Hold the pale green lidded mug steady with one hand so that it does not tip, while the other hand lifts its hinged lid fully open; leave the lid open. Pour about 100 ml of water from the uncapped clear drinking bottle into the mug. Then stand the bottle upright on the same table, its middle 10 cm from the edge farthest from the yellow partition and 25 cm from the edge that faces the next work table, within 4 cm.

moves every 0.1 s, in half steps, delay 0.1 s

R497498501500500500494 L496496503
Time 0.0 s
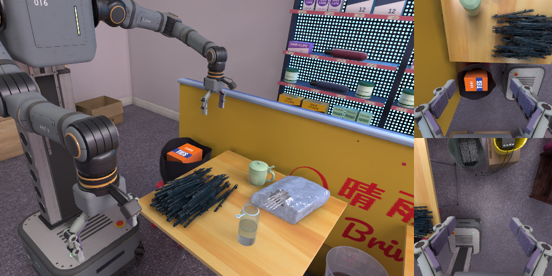C526 R457608349500600500438500421106e392551399 L513600519500600500438500421106e460522578

R503490504499496497500 L497496501499500497500
R510478507501490494487 L502496496497498496500
R525452518500480487500 L511496492496498491500
R540428526500468482487 L519496485493496487500
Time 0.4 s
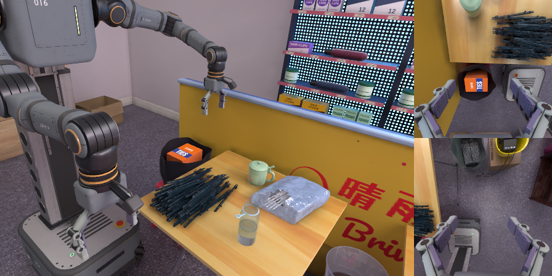C526 R459605350504600500443502418093e392552400 L514600519502600499439500421106e460522578

R554400535500458475500 L529496479489494483500
R563382540500450470492 L537496472485494476500
R565372544501448469500 L546496468484492471500
R565368548501446469492 L553492465481490467500
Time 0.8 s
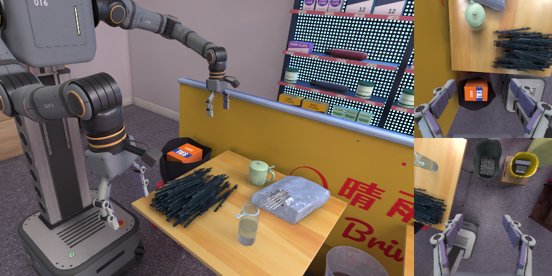C526 R470586357520598503469509405081e395551402 L521600514515599492442502419106e459525578

R562364549501448469500 L555488464479488464500
R560362550501448469492 L557486465478488461500
R556360552501450469500 L556482467476490460500
R551362552502452471492 L554480467476490460500
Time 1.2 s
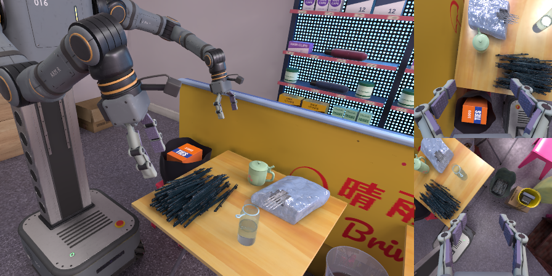C526 R481561366536593512503512401068e400543402 L531599508537591482449503414106e458526578

R549360553502454471500 L550476470477490463500
R544360553501454473493 L545476474479490464500
R542358554501456473500 L541476479481490467500
R539358555502458474492 L534478482482492470500
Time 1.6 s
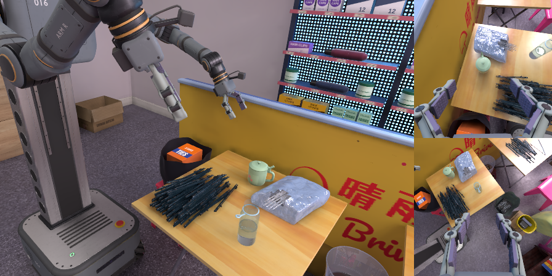C526 R490537376545586524532509406056e406530400 L540595503556578474455503411106e456530578

R534362555502460476500 L529480484485492474500
R529370552502464476492 L525482486485492476500
R524388544500470479500 L519484490488494480500
R520406535500474482493 L515486492491496484500
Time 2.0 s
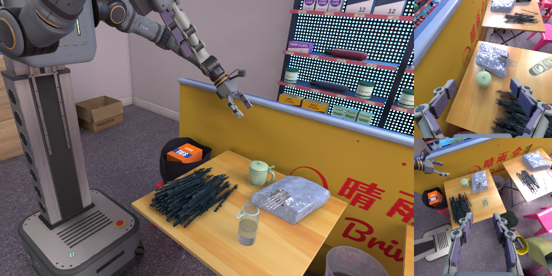C526 R496514385550579535554503416043e409513400 L546592500568567470459501409106e454537577

R513428527500480487500 L510488494493496487500
R506450519500488491500 L506490497
R502470510501494494500 L501492498498498495500
L500494500
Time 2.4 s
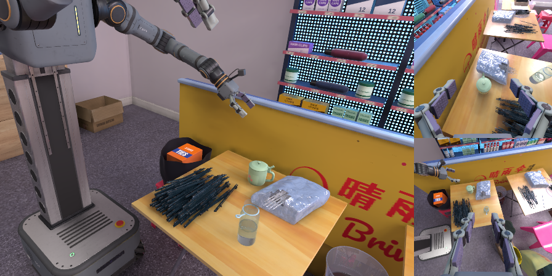C526 R499504389551576540562500421037e409503400 L548591499572562469461500408106e452540576

R497494501
hold
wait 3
R493498501 L495496502
R491496500 L492494502
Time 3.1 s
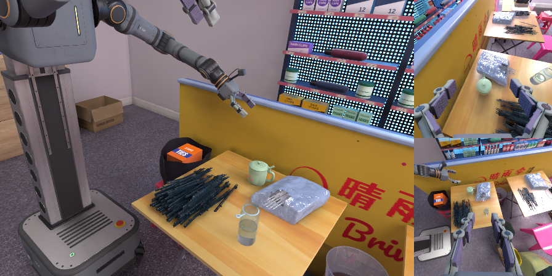C526 R499503389551576540562500422037e409503400 L548591499573562469461500408106e452540576

hold
L495494502
hold
hold
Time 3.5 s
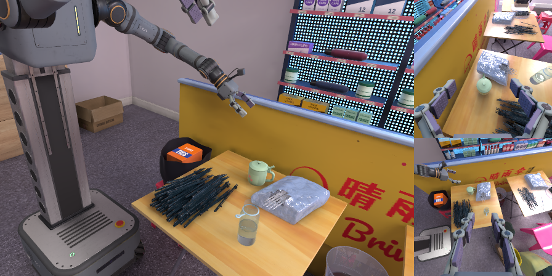C526 R498503389551576540562500422037e409503400 L548591499573562469461500408106e453539576

R496500500 L497498501
R496506500e500502500 L496504503e498512499
R495518502e500512500 L495516502e498522499
R496532500e500526500 L495530502e500536500
R497544501e500540500 L497542501e499552497
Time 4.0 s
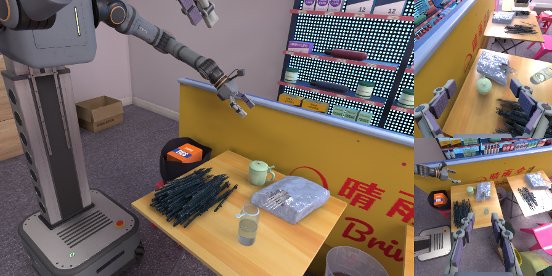C526 R498505389551576540562500422037e409506400 L547593499573562469461500408106e453542576

R497554501e500550500 L497552501e496566495
R496562500e502560501 L497560501e492574494
R495562502e500558500 L497558501e492572494
R495556502e500552500 L497554501e496566495
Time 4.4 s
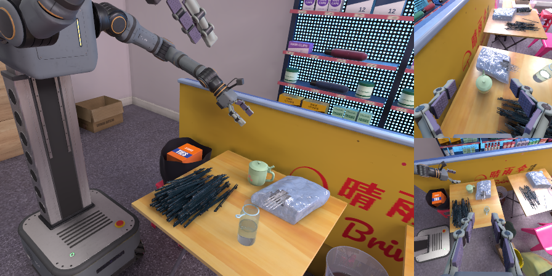C526 R498515389551576540562500422037e409517400 L547603499572562469461501408106e452553576

R495554502e500550500 L497552501e497562496
R496552500e500548500 L496552500e499560497
R496552500e500548500 L496550500e499560497
R496550500e500546500 L497548501e499558497
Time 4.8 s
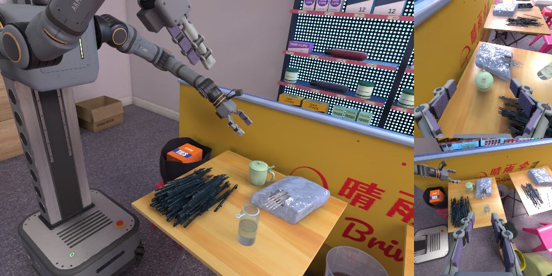C526 R498526389551576540562500422037e409527400 L547613499573562469461500408106e452563576

R496550500e500548500 L497548501e499556497
R496554500e500550500 L497552501e497560496
R496552500e500548500 L497550501e499558497
R496552500e500548500 L497550501e499558497
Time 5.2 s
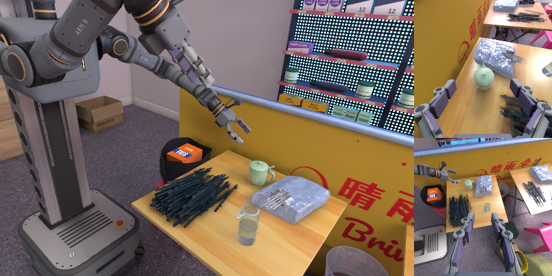C526 R498535389551576540562500422037e409537400 L547623499572562469461500408106e452573576

R496552500e500548500 L497550501e499558497
R495552502e500550500 L497550501e498558499
R497552501e500550500 L497552501e498558499
R497548501e500544500 L497546501e502552501
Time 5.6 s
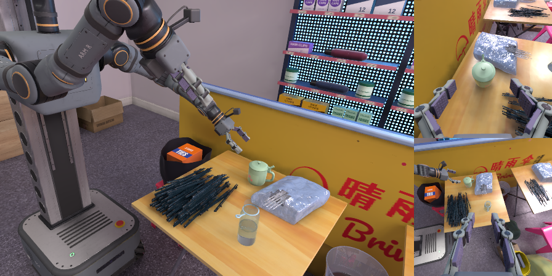C526 R498545389551576540562500422037e409546400 L548632499573562469461500408106e452583576

R497540501e500534500 L497538501e505540503
R495528502 L497524501e504528502
L496512503
hold
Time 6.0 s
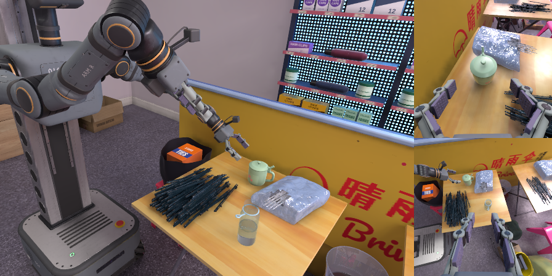C526 R498552389551576540562500422037e409552400 L548639499573562469461500408106e453588576

hold
hold
L497498501
hold
hold
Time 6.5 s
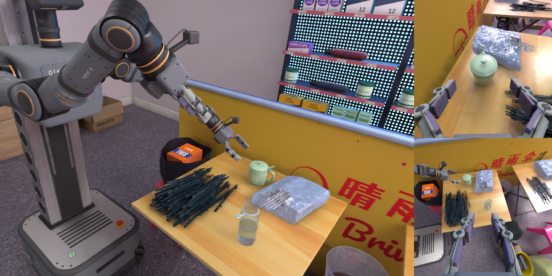C526 R498552389551576540562500422037e409553400 L547640499573562469461500408106e453588576

L503502499
L509510496
L521522491
L529534484
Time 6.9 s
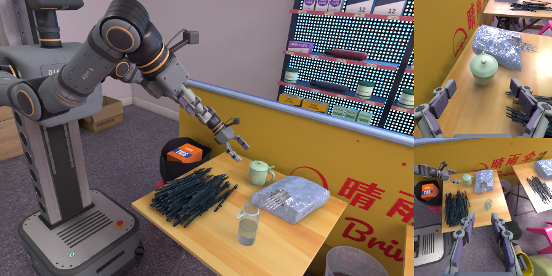C526 R498552389551576540562500422037e409553400 L549641499572562469461501408106e451594573

L538546479
L544552478
L544550478498500499500
L541542479498500499497
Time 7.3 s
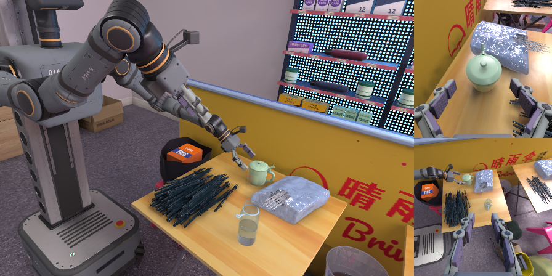C526 R498552389551576540562500422037e409553400 L557651495572562469460500408106e450609560

L532534483
L525526486501500498496
L518518492
L512510495
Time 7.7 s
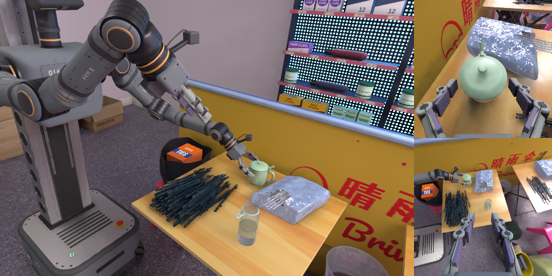C526 R498552389551576540562500422037e409553400 L563656492572562468460500408102e451614550

hold
L501498498
hold
L498498499500498500462
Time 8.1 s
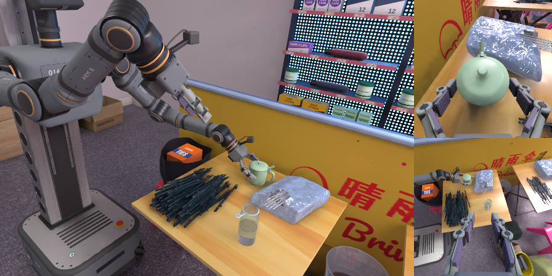C526 R498552389551576540562500422037e409553400 L564657492572562469460500408102e451614549

hold
hold
hold
hold
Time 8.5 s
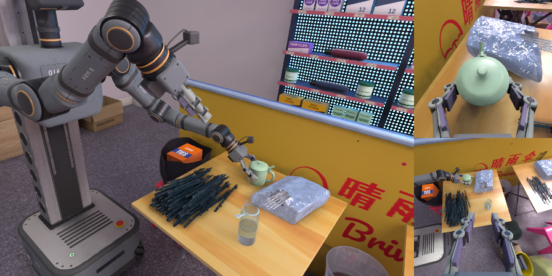C526 R498552389551576540562500422037e409553400 L564657492572562469461500408076e451614549

hold
hold
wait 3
L500496500
hold
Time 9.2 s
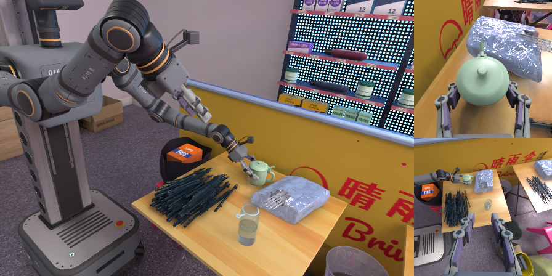C526 R498552389551576540562500422037e409553400 L564657492572562469461500408076e451614549

hold
hold
L496482498
L496464495500502500500
L490434490500506500500
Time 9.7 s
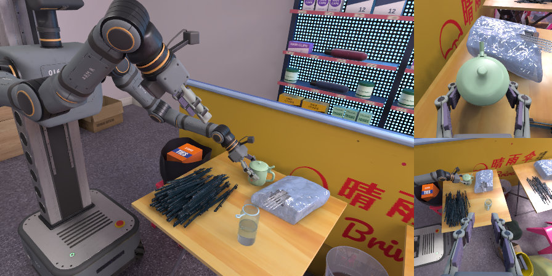C526 R498552389551576540562500422037e409553400 L564656492572562469461500408076e452614549

L479410480500512500500
R496498500 L457398461500524500500
L436400441500536500500
L419422427500548500500
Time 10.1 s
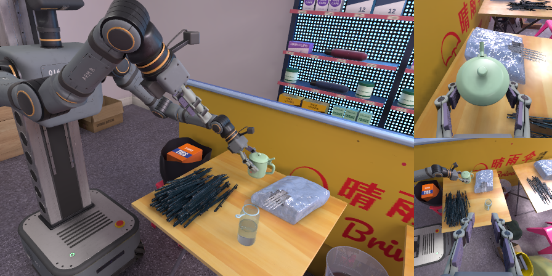C526 R498552389551576541562500422037e409553400 L559641487569562463453500412076e453608557

L410442418500554500500
L407458414498558499500
L408460413498558499500
L414456411500558500500
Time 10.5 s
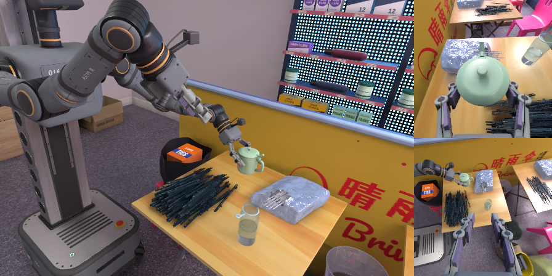C526 R498552389551576540562500422037e409553400 L544632473554562443427501431076e454605560

L418450407499558502500
L426442401499558502500
L430438397497558501500
L436432394498558499500
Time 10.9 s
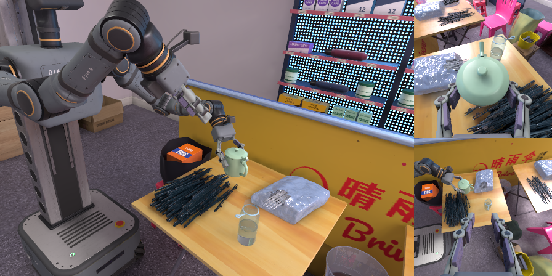C526 R498552389551576540562500422037e409553400 L531624456531562428408500460076e456610549

L440430391498558499500
L443426390500558500500
L445422387500558500500
L447418386500556500500
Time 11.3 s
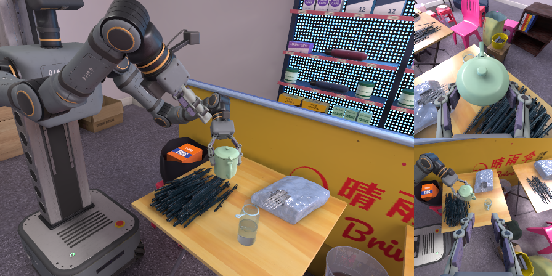C526 R498552389551576540562500422037e409553400 L521612437504562422400500495076e462612523

L450418385498556499500
L454416387498554499500
L457416389498554499500
L462420393501550498500
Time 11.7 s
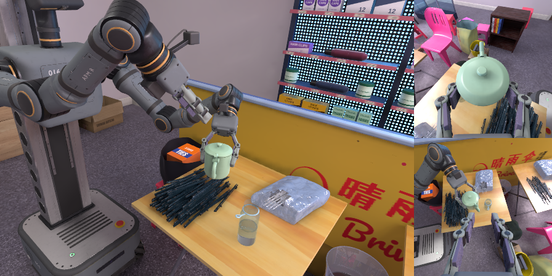C526 R498552389551576540562500422037e409553400 L513598416476561425405500530076e467599496

L466426403501544498500
L471438419499536497500
L477448436499528497500
L483462455498520499500
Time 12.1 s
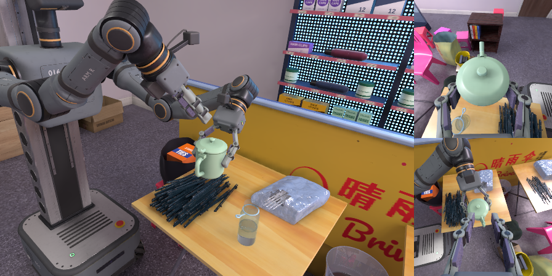C526 R498552389551576540562500422037e409553400 L507586399456562435417500555076e470577480

L490474472500512500500
L494486486
hold
L499496502498500499500
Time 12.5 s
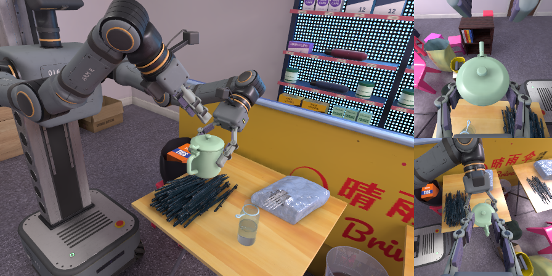C526 R498552389551576540562500422037e409553400 L505582394451562438421500562076e470568477

hold
hold
R498504504
R502510505
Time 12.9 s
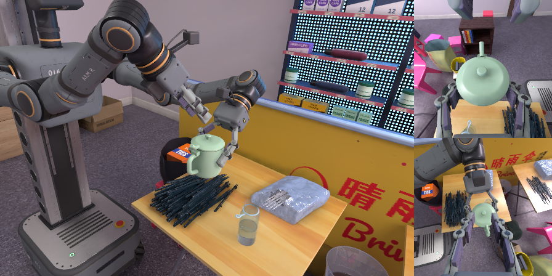C526 R498552389551576540562500422037e409553400 L505582394451562438422500562076e470567477

R507522508
R510532510
R513538514500502500500
R513538514
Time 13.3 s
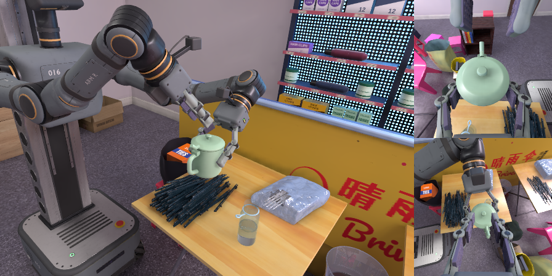C526 R500557390551576540562500422037e410556401 L505582394451562438422500562076e470567477

R511534513
R510528512
R508524511
R506518510
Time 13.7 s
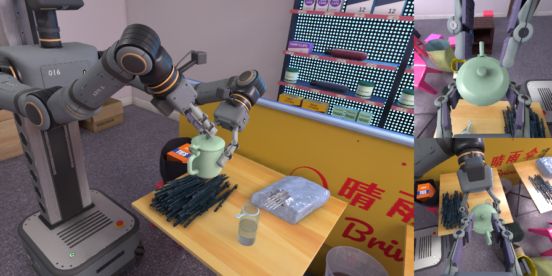C526 R503563392552576540561500421037e411560403 L505582394451562438422500562076e470567477

R503514506
R500508504
hold
hold
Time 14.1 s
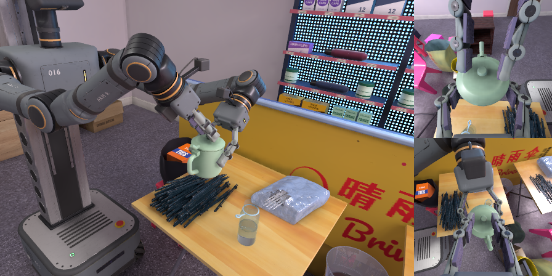C526 R504565393552576540561500421037e411562404 L505582394451562438422500562076e470567477

hold
R497498501500500500471
hold
hold
hold
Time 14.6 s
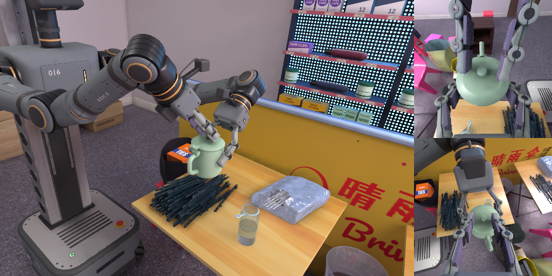C526 R504565393552576540561500421033e411561404 L505582394451562438422500562076e470567477

hold
hold
hold
hold
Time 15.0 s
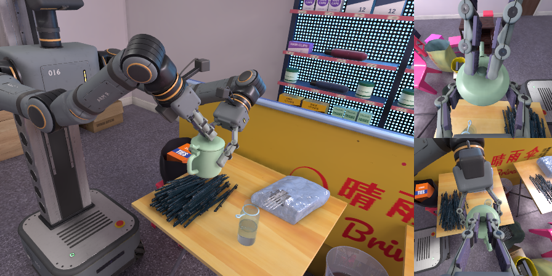C526 R504565393552576540561500421014e411561404 L505582394451562438422501562076e470568477

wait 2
R495496502504500497500
R493494501510500494500
R490490497519500485500
R489486494526500480500
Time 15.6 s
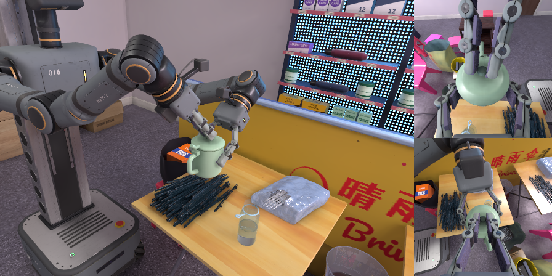C526 R504565392554573542561501421014e410564402 L505582394451562438422501562076e470568477

R488486493533500477500
R487484491536498474500
R487484491536498474500
R487486491536500474500
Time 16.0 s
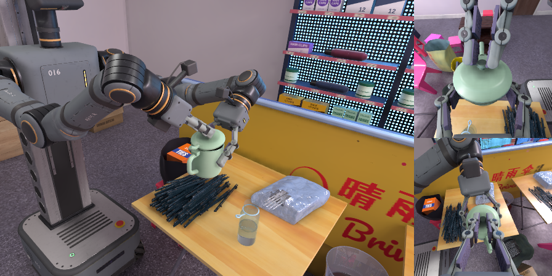C526 R502563391563554555562507422014e406572398 L505582394452562438422501562076e470568477

R485486490536500474500
R485488490537500472500 L496498503
R484488487537500472500
R484490487537500472500
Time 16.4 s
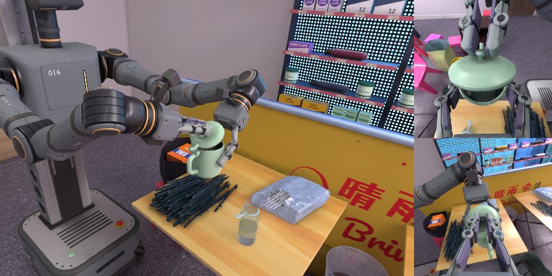C526 R500561388570529565564514424014e401581395 L505582394451562438422501562076e470568477

R484490487535500473500
R484492487535500473500
R484494487536500474500
R485496485537500472500
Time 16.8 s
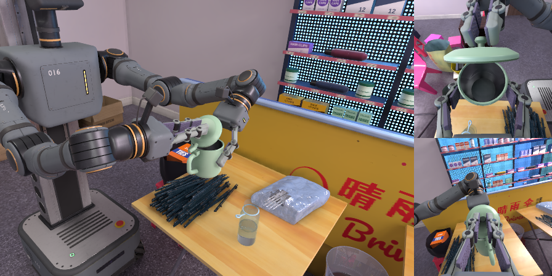C526 R498560385573502568567519428014e397589394 L505582394451562438422501562076e470567477

R485498485537500472500
R485498485537500472500
R485500485536500474500
R484500487536500474500
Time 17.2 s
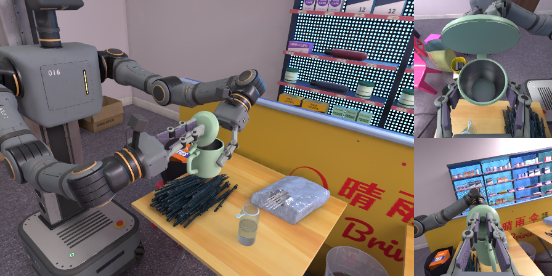C526 R496560382571474566571524433014e394594395 L505582394451562438422501562076e470567477

R486502488535500473500
R486504488535500473500 L498500504500498500500
R486504488534500475500 L498500504
R488504489533500477500
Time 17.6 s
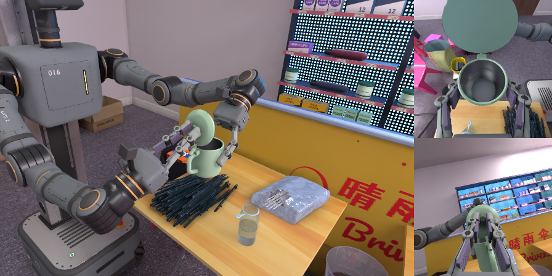C526 R494562380564449557575525439014e394597398 L505582394451562438422501562076e470567477

R489502492526500480500
R492502494522500484500
R493500496515500490500
R495498497511500492500
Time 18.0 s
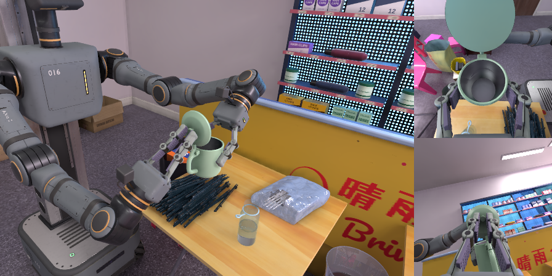C526 R493563378557433548578526443014e395597400 L505582394451562438422500562076e470567477

hold
hold
R495496502
hold
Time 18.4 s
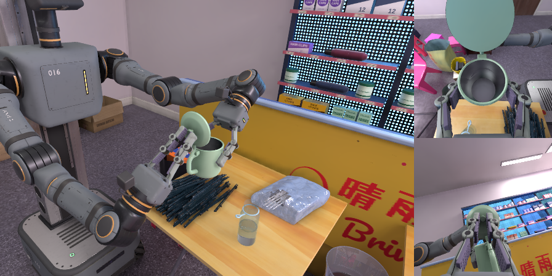C526 R493563378555430546579526444014e395597400 L505582393452562438421500562076e470568477

hold
R496496503500500500500
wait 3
R496496503500500500521
hold
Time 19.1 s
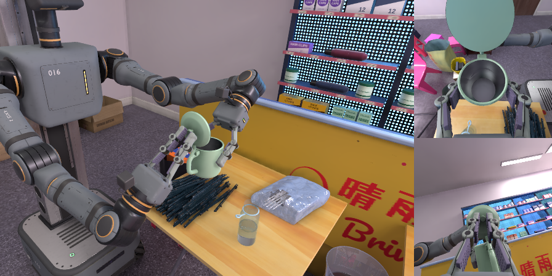C526 R493563378555430546579526444014e395597400 L505582394451562438422500562076e470568477

hold
hold
hold
hold
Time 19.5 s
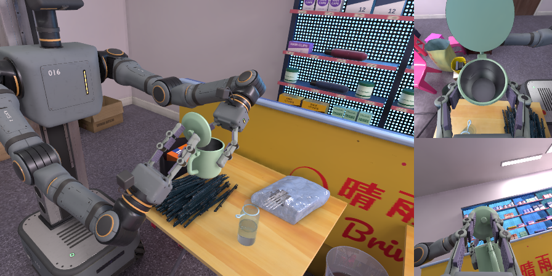C526 R492563378555430546579526444035e395598400 L505582394452562438421500562076e470568477

R497498501
R492502498
R486504492
R477512483
R468520474
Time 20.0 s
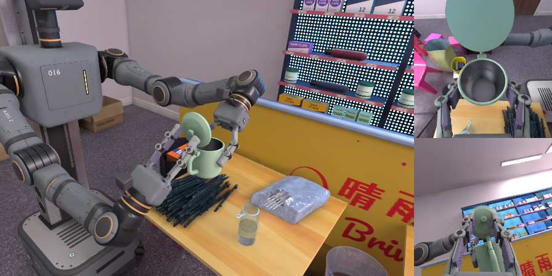C526 R491564377555430546579526444035e394598400 L505582394452562438421500562076e470568477

R460530465
R455534460
R460528465
R470520475500500500500
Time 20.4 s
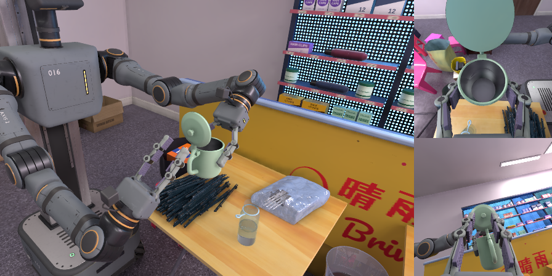C526 R485570370556431546579526444035e391599396 L505582394452562438421500562076e470568477

R482508488
hold
hold
hold
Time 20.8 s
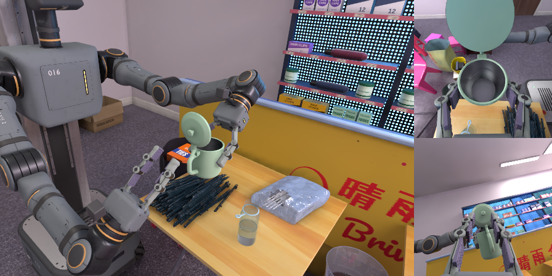C526 R482572367556431546579526444035e390599395 L505582394452562438421500562076e470568477

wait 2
R497496505
R499496506
hold
R497496505
hold
